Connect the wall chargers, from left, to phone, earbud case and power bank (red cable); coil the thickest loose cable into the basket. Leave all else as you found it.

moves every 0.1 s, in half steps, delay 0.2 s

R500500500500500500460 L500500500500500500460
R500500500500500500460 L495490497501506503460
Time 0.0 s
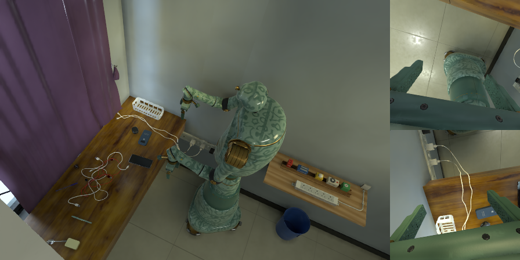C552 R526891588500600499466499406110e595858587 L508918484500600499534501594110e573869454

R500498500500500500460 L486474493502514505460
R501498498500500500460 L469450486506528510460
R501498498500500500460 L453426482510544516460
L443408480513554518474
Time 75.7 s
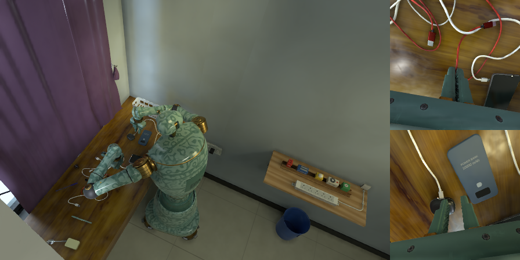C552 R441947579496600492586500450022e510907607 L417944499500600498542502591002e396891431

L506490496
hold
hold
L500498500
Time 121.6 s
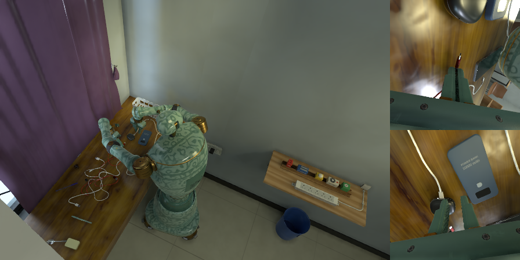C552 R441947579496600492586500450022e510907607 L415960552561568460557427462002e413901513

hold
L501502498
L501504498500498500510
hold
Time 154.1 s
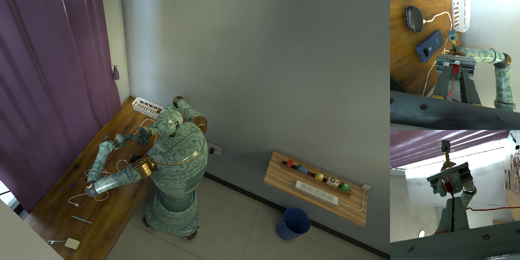C552 R436921545438463431475593473002e514893616 L432921549557541571539410521019e396899438

L502500501
L504502502
L504500502
hold
hold
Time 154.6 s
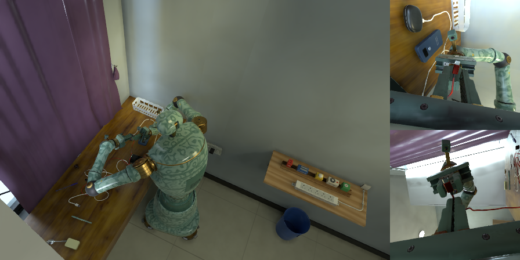C552 R436921545438463431475593473002e514893616 L432921549558541571538410521019e396900439

hold
L501500498500500500497
hold
L500498500500500500497
hold
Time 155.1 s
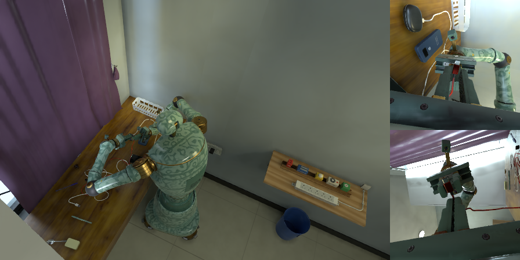C552 R436921544438463431475593473002e514893616 L432921549558541571538410521012e396900438

L502500501500500500497
L503500499
L501500498500500500497
hold
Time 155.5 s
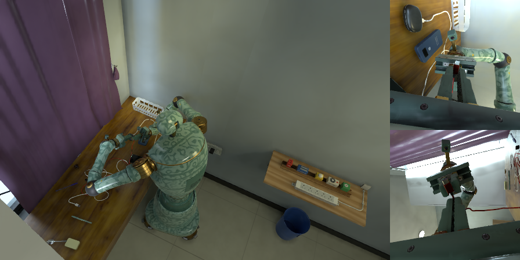C552 R436921545438463431475593473002e514893616 L432921549558541571538410521009e396900439

L500498500500500500497
hold
hold
hold
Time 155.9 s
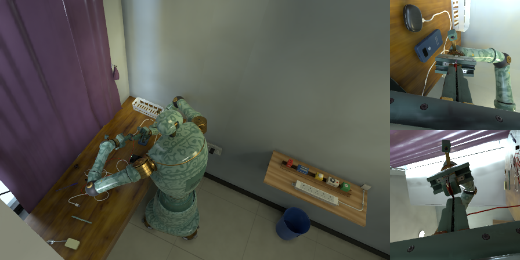C552 R436921545438463431475593473002e514893616 L432921549558541571538410521000e396900439

hold
hold
hold
hold
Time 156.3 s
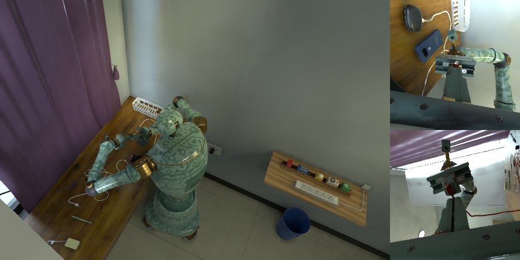C552 R436921545438463431475593473002e514893616 L432921549558541571538410521000e396900439

L501500498500500500522
hold
hold
hold
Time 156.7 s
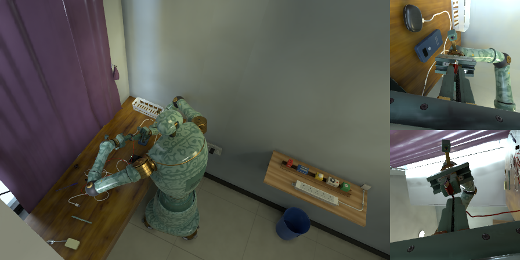C552 R436921545438463431475593473002e514893616 L432921549558541571538410521022e396900438

hold
hold
hold
hold
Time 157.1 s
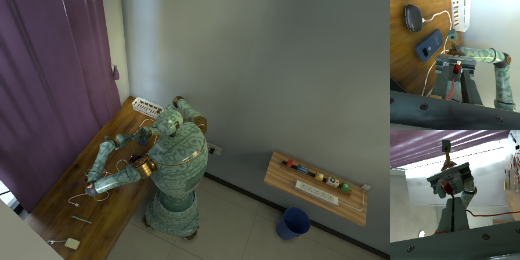C552 R436921545438463431475593473002e514893616 L432921549558541571538410521022e396900438

hold
L504498502489504508500
L504498505478508516500
L503498504473510518500
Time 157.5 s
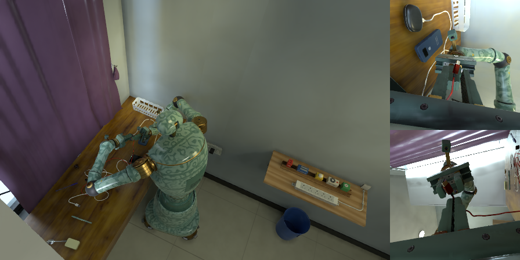C552 R436921544438463431475593473002e514893616 L433921550557547567542413525022e395899440

L501500503473510518500
L499498502473510518500
L502498501473510518500
L502498501473510518500
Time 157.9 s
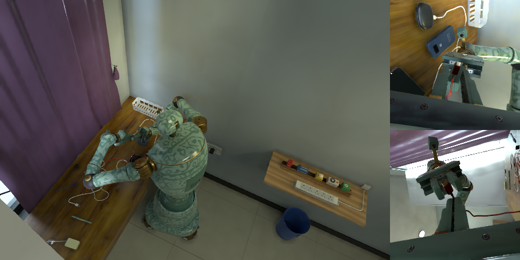C552 R436921544438463431475593473002e514893616 L433921550554566551555425538022e391893450

L502498501473510518500
L501496503473510518500
L501496503474510516500
L502500501484506510500
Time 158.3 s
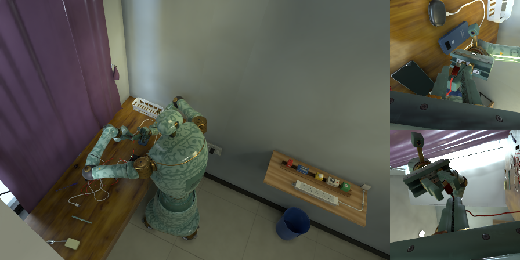C552 R436921544438463431475593473002e514893616 L433921551549580535565440546022e388886462

L504504500
L505504498
L505504498
hold
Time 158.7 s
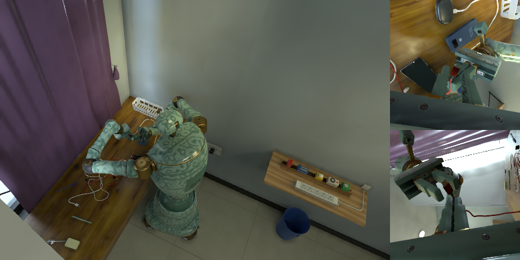C552 R436921544438463431475593473002e514893616 L433922551546584528569446548022e388884467

hold
hold
L504500497493500510494
L505500496488502519500
L502498496493502514500
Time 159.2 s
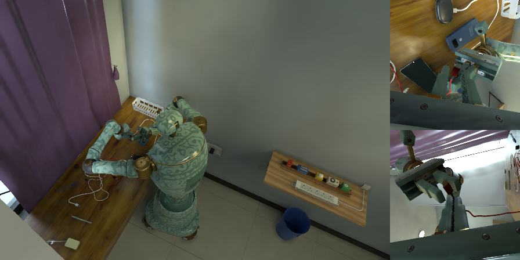C552 R436921544438463431475593473002e514893616 L433922551546585527569447549022e388883468

L501498498497500505500
hold
hold
hold
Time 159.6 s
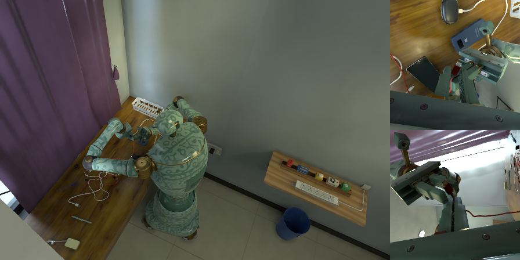C552 R436921544438463431475593473002e514893616 L434922550539589523574455551016e388881470

L500500500500500500497
hold
L501498498500500500497
L501498498
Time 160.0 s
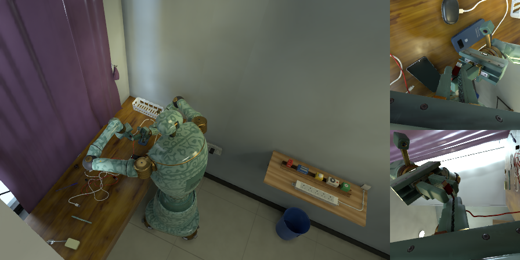C552 R436921545438463431475593473002e514893616 L434922550539589523574455551013e388881470

L500498500500500500497
hold
L502498501
hold
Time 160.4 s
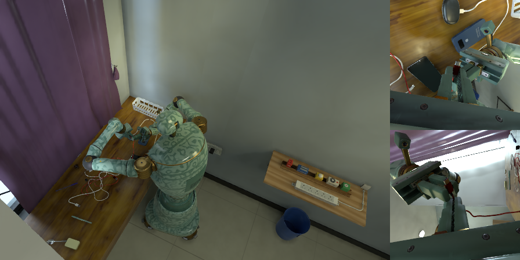C552 R436921545438463431475593473002e514893616 L433922550538590522574456551010e388881470

hold
L503498499501500498495
L503498499501500498495
L502498501500500500495
hold
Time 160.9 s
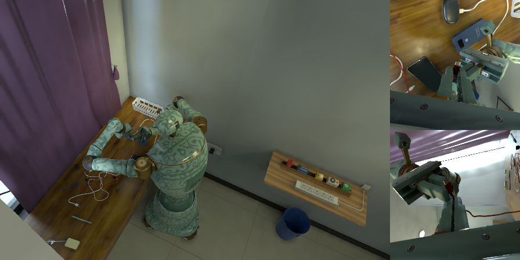C552 R436921545438463431475593473002e514893616 L434922550539589523574455551009e388881470

hold
hold
R501500498500500500514
hold
hold
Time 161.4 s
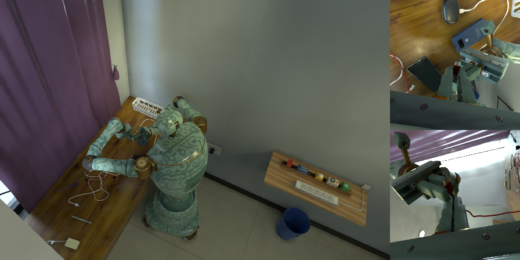C552 R436921545438463431475593473005e514893616 L434922550539590522574456551009e388881471

R501498498
hold
R500500504
R503502511
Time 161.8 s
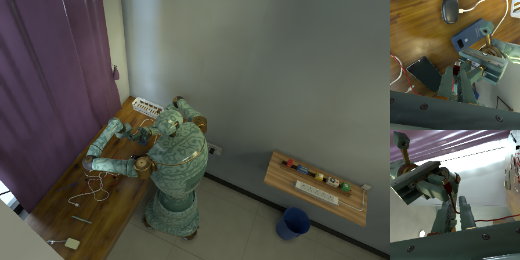C552 R436921544438463431475593473016e514893616 L434922550539589522574455551009e388881471

R509506518
R511508522
R514510521e521510507
R515510519e525514508
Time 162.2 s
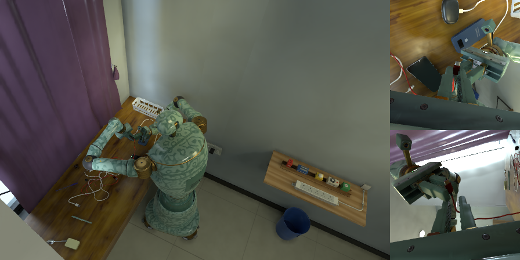C552 R437922547438463431475593473016e516893617 L434922551539589523573455551009e388881471

R509506514e518510505
hold
hold
R501500498
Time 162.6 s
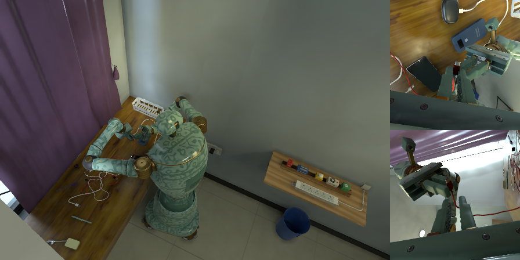C552 R439923550438463431475593473016e519895618 L434922550539589522574455551009e388881471

L499500497
L486506488502508505500
L474512480502518510500
L481520481502530514500
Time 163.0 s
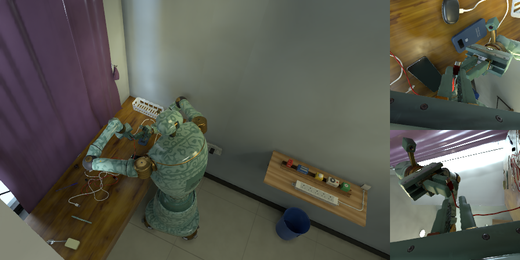C552 R440924550438463431475593473016e519895618 L432923549537590522577457547009e388881469

L494524486501540521500
L500526487501546525500
L499524488501546525500
L499524488501546525500
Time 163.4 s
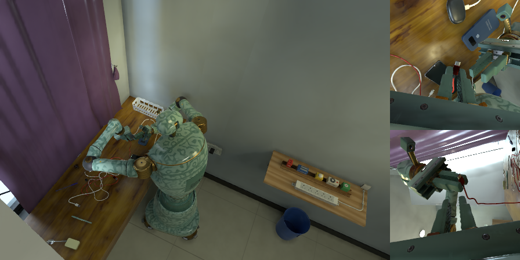C552 R439924550438463431475593473016e519895618 L430928546530594513591468525009e388882471

L499524488501546525500
L499524488502546523500
L498524490502546523500
L497524489502546526500
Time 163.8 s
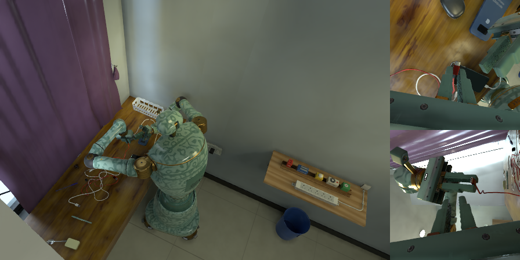C552 R439924550438463431475593473016e519895618 L429934543514599506598487486009e389883475

L498522490502542523500
L501512494500526513500
hold
hold
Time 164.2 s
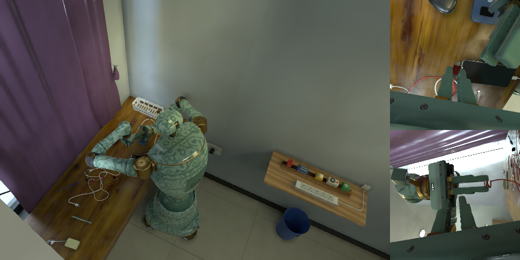C552 R439924550438463431475593473016e519895618 L429938542502600504593500463009e390884478

L501500485500494500500
L499498470502488501500
L500498464500486500500
L502498465498486499500
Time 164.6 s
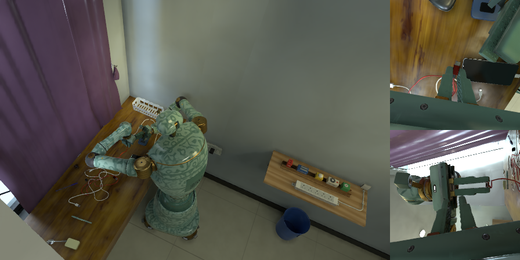C552 R439924550438463431475593473016e519895618 L429938539501600505594501466009e389884475

L502500479
L499498493500496500500
hold
hold
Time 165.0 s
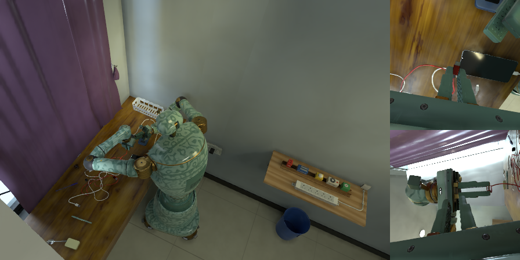C552 R439924550438463431475593473016e519895618 L429938534501600505596500473009e388883471

L503500499
R500500500
R493502501502500496500
R482506500505502489500
R471510499508504484500
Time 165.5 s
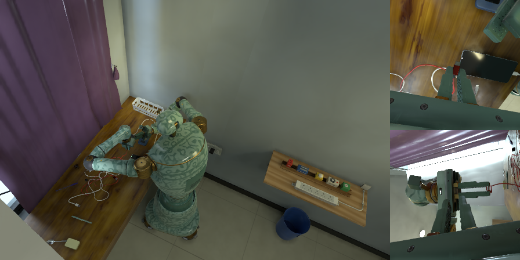C552 R439924550438463431476593473016e519895618 L429938534501600505596500473009e388883471

R465514498511504479500
R459520501515506472500e486474502
R455526504517508466500e486470502
R454532506519510463500e482462500 L500498500
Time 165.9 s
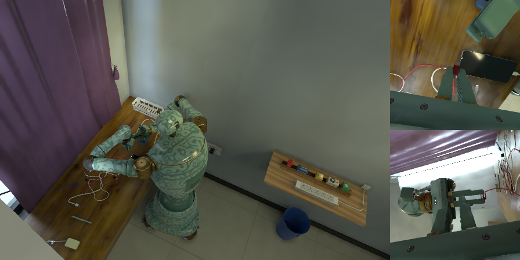C552 R432926550432477430488597480016e516890618 L429938534501600505596500473009e388883472

R458536508524510458500e479456498
R464540513528510454500e479450496
R474544520530510450500e479446493
R485544524531512448500e478444491
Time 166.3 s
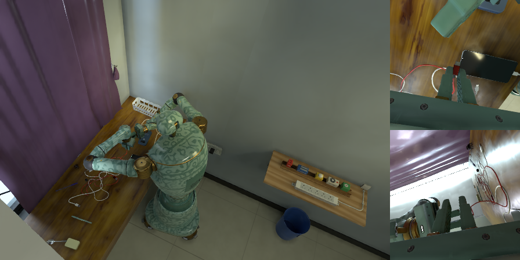C552 R422935552425514435520598498016e511881617 L429938534501600505596500473009e388883472

R498542530532512447500e479442489
R511538535533512445500e480440487
R524532541535514446500e484442487
R536524543535514446500e484442483
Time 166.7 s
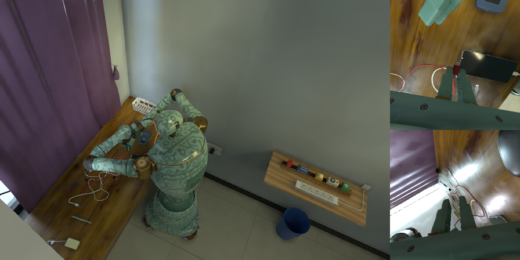C552 R420944557432551447552584514016e507869615 L429938534501600505596500473009e388883472

R550514544532512447500e482438477
R557506543531514448500e486444479
R559496542530514450500e489448478
R561488538527512456500e492454480
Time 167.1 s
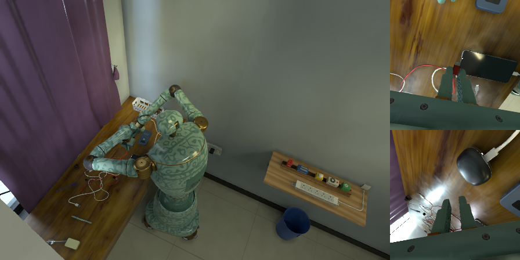C552 R430949568459587472584548524016e504857611 L429938534501600505596500473009e388883472

R560482533523512460500e492460480
R556480527521512464500e492464480
R550480521518510469500e493472483
R541480517515508476500
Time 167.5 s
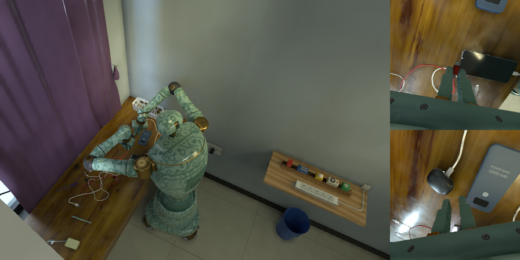C552 R441946575482598489596520522016e503848607 L429938534501600505596500473009e388883472

R530484511509506482500
R517490506506504488500
R508496502
hold
